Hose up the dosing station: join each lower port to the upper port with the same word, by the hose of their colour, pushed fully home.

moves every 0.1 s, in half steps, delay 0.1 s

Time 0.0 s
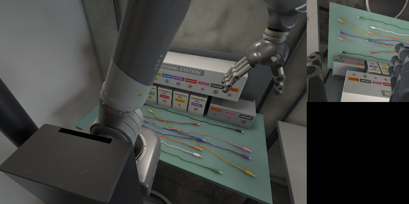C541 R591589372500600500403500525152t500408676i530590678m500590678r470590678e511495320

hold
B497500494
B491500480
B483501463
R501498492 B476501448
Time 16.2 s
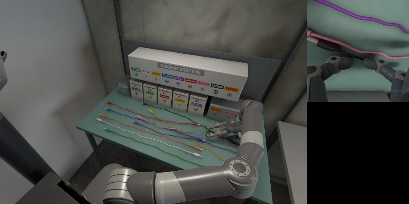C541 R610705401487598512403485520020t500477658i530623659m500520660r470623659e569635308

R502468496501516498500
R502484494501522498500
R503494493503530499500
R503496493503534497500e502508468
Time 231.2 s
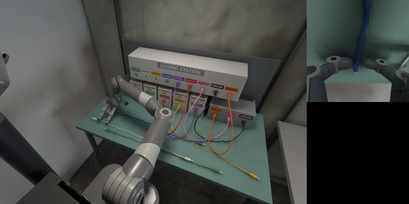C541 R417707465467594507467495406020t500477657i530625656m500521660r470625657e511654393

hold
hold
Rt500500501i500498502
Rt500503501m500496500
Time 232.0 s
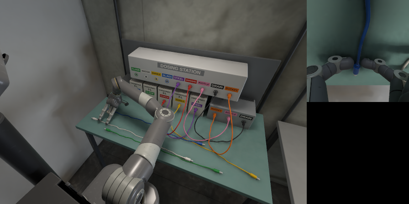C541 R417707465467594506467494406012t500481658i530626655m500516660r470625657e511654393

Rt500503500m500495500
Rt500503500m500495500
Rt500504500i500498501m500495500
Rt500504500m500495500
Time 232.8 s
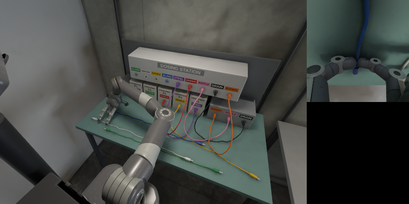C541 R417707465467594507467495406000t500485658i530626655m500509661r470625657e511654393

Rt500521486i500492507m500469474r500491508
Rm500470475r500492507
Rm500469475r500492506
Rr500492506
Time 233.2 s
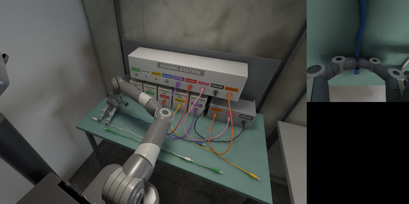C541 R417707464467594505467494406000t500487657i530625656m500507660r470618663e511654393

Ri500493506r500494504
R499500502r500498501
R499482502
R499464502i500493506r500502499
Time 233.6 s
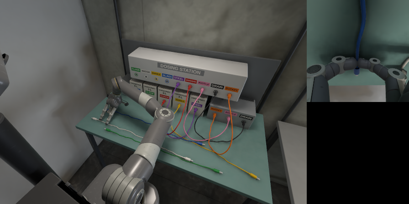C541 R417707464467594505467494406000t500487658i530624657m500507660r470606672e510654393

R500456500t500519488i500492506m500470477e502476501
R500458500t500516490i500492506m500475482r500502499e497484503
R500476500t500512492i500492506m500479486r500499501e498492499
R500492500t500510494i500492505m500483489r500499501e500496500
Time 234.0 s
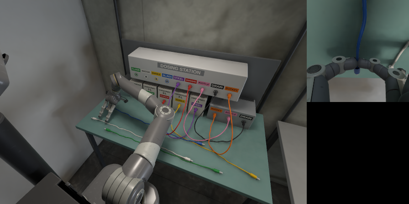C541 R417699465467594507467495406000t500487658i530615665m500507661r470606672e511650393

Ri500492505r500500499
Ri500492505r500503498
Ri500492505m500483489r500502499
Ri500492504r500497502
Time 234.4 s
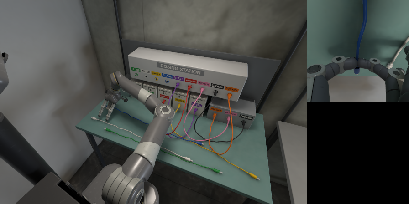C541 R417698465467594507467495406000t500487658i530604672m500507661r470606671e511649393

Ri500493504r500499501
R500500500i500495502r500502499
R498496499i500496502r500502498
R490478498499502502500r500502499
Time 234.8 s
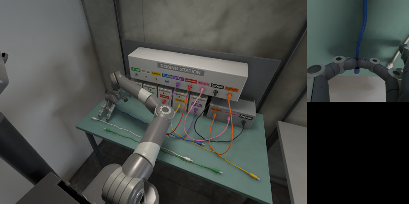C541 R417698465467594507467495406000t500487658i530596676m500507661r470607671e510649393

R480458492501506503500
R465442475502512505500
R452432460502516510500t500511493m500482488e500490500
R445426455504518510500e501494498
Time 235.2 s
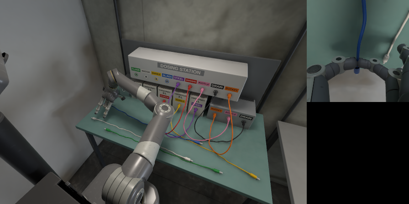C541 R411688461464593510461495408000t500487658i530594677m500507661r470605672e510645393

R443424455504520510500t500513492m500479486e496486500
R448418454504522510500t500515490m500476483e490478502
R455412457504524510500t500517489m500473480e488466502
R460410462505524509500t500519487m500471477e485456500
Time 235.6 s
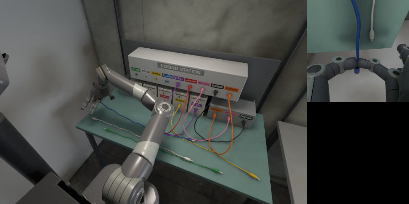C541 R400672453460590519449495414000t500487658i530594677m500507661r470606672e509642393

R463406463504524506500t500521485m500468474e478452502
R467402465504524506500e477446499
R470402468504524506500e474438496
R476400470505526504500e471434492
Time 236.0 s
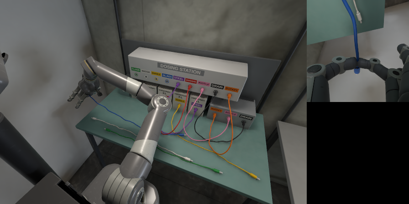C541 R391649444460586531432495427000t500487658i530594677m500507661r470606672e503628393

R476400470505526504500e468430489
R477406473505524504500e468430484
R480416474503522503500e468436482
R486434481504516502500e474450485
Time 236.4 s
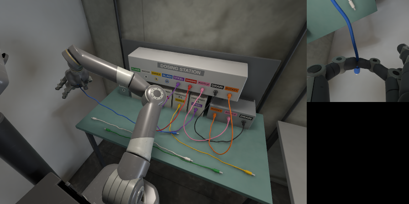C541 R385628438464584541419494442000t500487658i530594677m500507661r470606672e495612390

R490456487504510502500
R495480496
R500494500500502500500t500517488i500498500m500472479r500501499
Rt500514491i500495502m500477484r500498501
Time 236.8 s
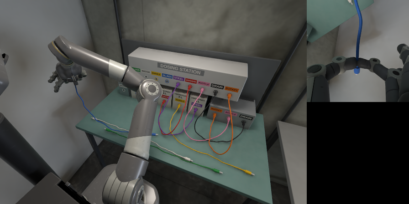C541 R384619435466583545415494447000t500487658i530594677m500507661r470606672e493608389

Rt500511493i500494502m500481488
Rt500510494i500498501m500483489r500502498
Ri500502499r500506497
R500500500
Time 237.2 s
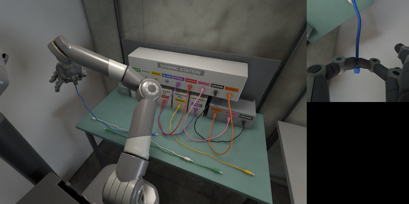C541 R384619435467583545415495447000t500487659i530590678m500507661r470600675e493607388

Ri500504499r500506496
Ri500503499r500502499
Rr500498501
Rr500498501
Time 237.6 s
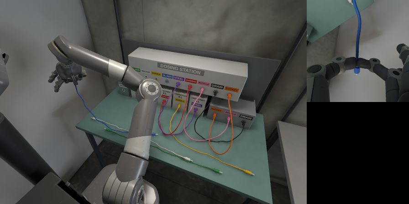C541 R384619436467583545415495447000t500487659i530594677m500507661r470607671e493607388

Rr500500499
Rr500499500
R502500501r500497502
R508508512500504500500r500494503
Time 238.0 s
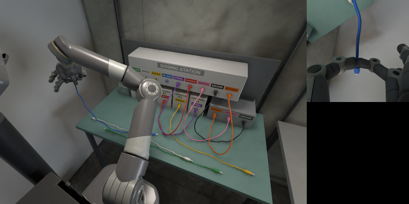C541 R384619436467583545415495447000t500487659i530594677m500507661r470604672e493608388

R514520528498510499500r500495502
R525534545498518499500r500498501
R532544559498522499500r500497501e508520508
R539550568496526498500r500496501e504524510
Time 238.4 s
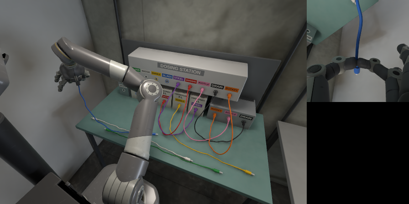C541 R388625443472583547410495456000t500487659i530594677m500507661r470599675e494610389

R541554573496528498500r500497501e502522510
R542554570496528498500t500511493m500482488r500498501e503520508
R547556565496528498500t500513491m500478485e503520508
R551560560496526498500t500515490m500475482e508522508
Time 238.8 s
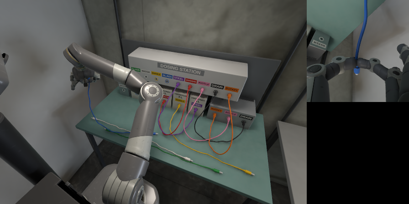C541 R398637459483585549403494476000t500487659i530594677m500507661r470595676e495615391

R554562557496526498500t500517488m500473479e512528507
R557566550496526498500m500472479e515528506
R560566542496524498500t500514491i500497501m500477484r500496501e519532506
R566568534496522500500t500511493m500482488
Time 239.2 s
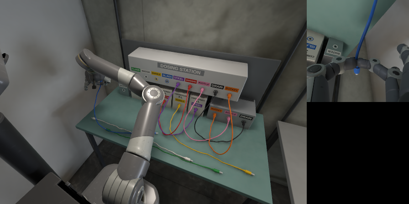C541 R410652471493587549400495496000t500487658i530594677m500507661r470594677e499622393

R566568528496522500500t500510494i500499501m500483489r500498501
R570568520494520500500t500511493i500501500m500482488r500502499e536534498
R569568511494518500500t500513491i500502499m500478485e538540496
R572570508496518500500t500511493i500500499m500482488r500501500
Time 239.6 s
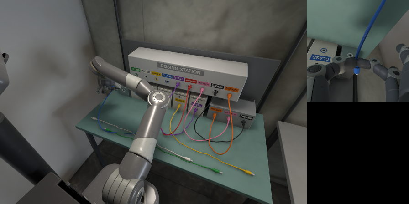C541 R423665476500589546401494511000t500487659i530593677m500507661r470592677e504627393

R573570507496518500500m500483489r500501500
R571568506494516500500i500501500e539538490
R568566509493514501500
R562560517496512500500i500501500
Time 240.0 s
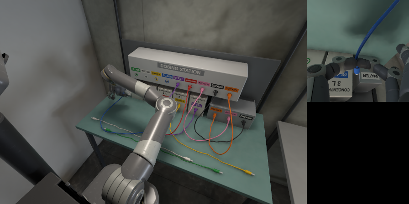C541 R442683478506591541403495525000t500487659i530594677m500507661r470594677e516638390

R555552523498508499500r500501500
R540542523
R529530523e508506497
R516516513500500500500e503496499
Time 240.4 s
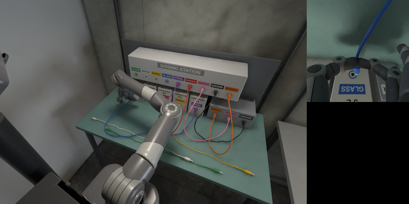C541 R453694482508592539405495530000t500487659i530594677m500507661r470595677e519642388

R505502504m500482488e503494497
Rt500512492m500481487
Rt500511494m500483489
hold
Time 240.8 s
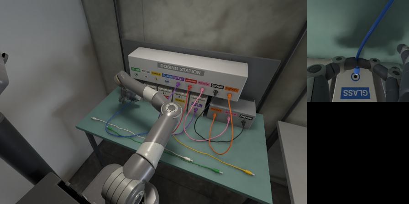C541 R454695484507592539405495530000t500487659i530594677m500507661r470595677e519641388

hold
R500498500t500511493
R506494507497500501500
R512490514495500502500
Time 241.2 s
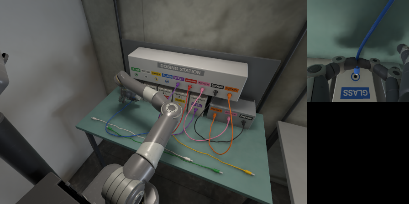C541 R454695484508592539405495530000t500487659i530594677m500507661r470595677e519641388

R510494517495500502500
R506502518
R504506517
R503506514
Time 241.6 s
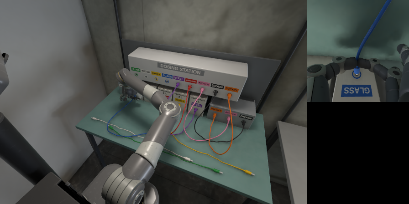C541 R456694488506593536405495531000t500487659i530594677m500507661r470595677e517641390

R498502514
R492498514
R497498512t500513492m500480486r500500499
R504498510t500515490m500477483
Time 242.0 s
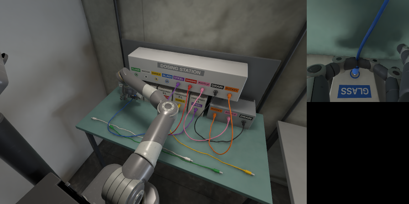C541 R455694490506593536405495530000t500487659i530594677m500507661r470595677e514640391

Rt500516489m500474481
Rt500518487m500471478
Rt500520486m500469475
Rt500521485m500468474
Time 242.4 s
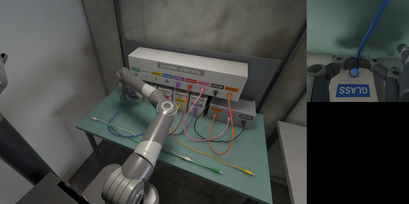C541 R455694490506593536405495530000t500487658i530594677m500507661r470595676e514640391

R506500507
R510500513
R516502518e497508503
R516502520e497508501
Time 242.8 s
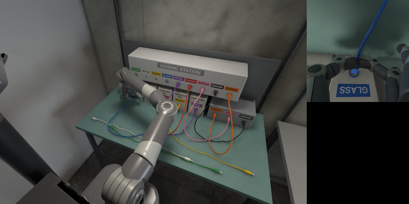C541 R455694491506593536405495530000t500487658i530594677m500507661r470595676e514640391

R520502524t500519487m500469476e497506501
R523504527t500517488i500502499m500472479r500501500
R526504530t500515490i500504498m500475482r500503499
R522502524t500513492i500506497m500478486r500505498
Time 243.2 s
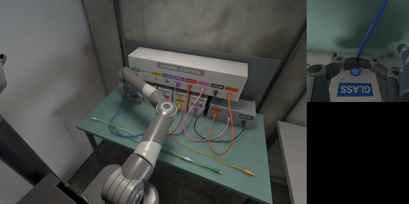C541 R457695493506593536405494530000t500487658i530595676m500508660r470595676e513642391

Rt500511494i500507496m500481489r500507497
R522502524503502499500t500508495i500508496m500484491r500508496
Rt500506497i500509495m500488494r500509495
Rt500504498i500509495m500492496r500509495
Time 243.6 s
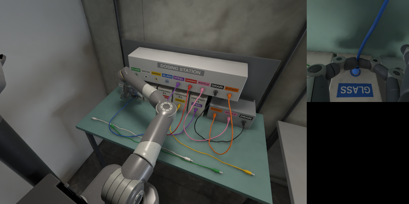C541 R457695493506593536405494530000t500487658i530603672m500508660r470603672e513642391

R521502522t500503498i500509494m500492497r500509494
R514500514i500508495r500508495
R506500507i500506496r500506496
R500498500i500504497r500504497
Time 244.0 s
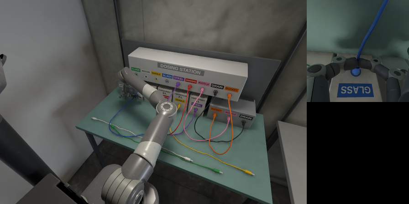C541 R457695493506593537405495530000t500487658i530614666m500509660r470614666e514641391

R496498494i500502498r500502498
R498498495i500502499r500502498
R498500499t500505498m500491496r500501499
R498500499i500499501r500499501
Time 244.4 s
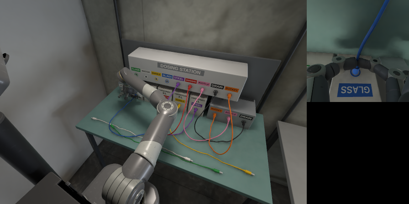C541 R456695492507593537405495531000t500486658i530617663m500508661r470617663e514641391

Rt500506497m500490495r500496503
Ri500497502m500489494r500494504
Ri500497502
R499500502t500503497i500501500m500495495r500501500
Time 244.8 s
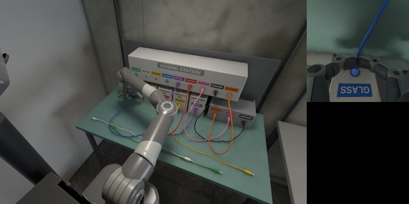C541 R456695492507593537405495531000t500486658i530615665m500507661r470613666e514641391

R501500503t500496499i500506495m500505498r500508494
Rt500492499i500510492m500512499r500512491
R502496501t500491500m500513500r500506495
R501480498e497496503
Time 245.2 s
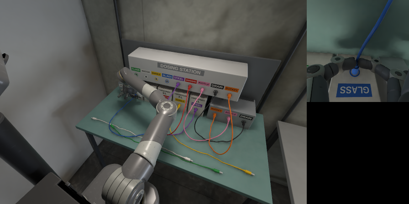C541 R456695492507593537405494531009t500482657i530622660m500514660r470619662e514640391

R500460494t500497500m500504500r500505496
R506456476500506500500t500499500
R514460456500514500500
R527472431498524499500r500503497e541476474
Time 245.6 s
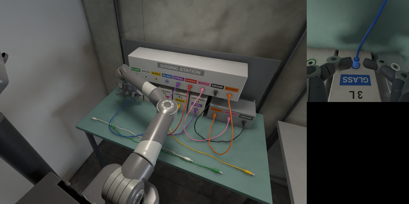C541 R457687489508593537406494534020t500477657i530625657m500521660r470622659e517635389

R537482411498530499500e553480466
R543490403500534500500e557480461
R545494402498534499500e556482458
R544498399496534498500e549482460
